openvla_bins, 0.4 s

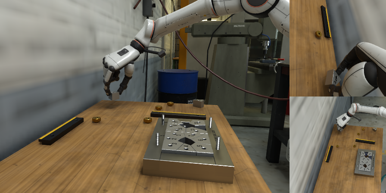R -128 -23 935, -25 86 44, -78 9 -62, 17, tips 21 40 176, 21 92 178, 9 64 89, -14 60 80, -31 60 72. Base. Camera 243, 1 -98 -20

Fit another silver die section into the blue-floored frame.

156 112 89 127 190 141 4 128 128 128 128 128 128 128 128 128 128 128 128 128 128 128 128 128 128
